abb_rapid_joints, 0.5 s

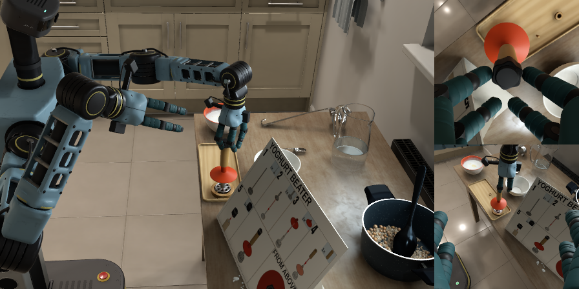R joints 68 85 -10 114 -53 87 -102, 370 -268 1215, 52 64 -57, 81 -57 11, 112, tips 19 -66 131, 19 66 131, -19 66 131, -19 -66 131. L joints 94 -8 -74 34 -101 103 95, 580 -5 945, -1 0 -100, 59 81 0, 28, tips 18 22 131, 19 -22 131, -19 -13 131, -19 9 131. Torso joints 589. Base. Camera 403 -1181 1778, 9 81 -58, 100 -9 3
T_ROB_R: MoveAbsJ [68.1,84.8,-9.8,114.2,-53.1,87.0,-102.4], vmax, fine, tool0;
T_ROB_R: g_MoveTo 111.7;
T_ROB_R: Set_thumb [18.6,-65.8,131.2];
T_ROB_R: Set_index [18.6,65.7,131.2];
T_ROB_R: Set_middle [-18.6,65.7,131.2];
T_ROB_R: Set_ring [-18.6,-65.7,131.2];
T_ROB_L: MoveAbsJ [94.5,-7.9,-73.5,33.7,-100.7,102.6,95.0], vmax, fine, tool0;
T_ROB_L: g_MoveTo 27.7;
T_ROB_L: Set_thumb [18.2,22.4,131.0];
T_ROB_L: Set_index [18.6,-21.6,131.1];
T_ROB_L: Set_middle [-18.6,-12.8,130.6];
T_ROB_L: Set_ring [-18.6,9.1,131.0];
Set_torso [589.4];
Set_base [0.0,0.0,0.0];

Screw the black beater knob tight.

T_ROB_L: g_MoveTo 11.3;
T_ROB_L: Set_thumb [18.2,13.4,128.5];
T_ROB_L: Set_index [18.6,-8.0,126.6];
T_ROB_L: Set_middle [-18.6,4.3,124.8];
T_ROB_L: Set_ring [-18.6,-8.3,124.1];
Set_base [0.1,-0.1,0.0];
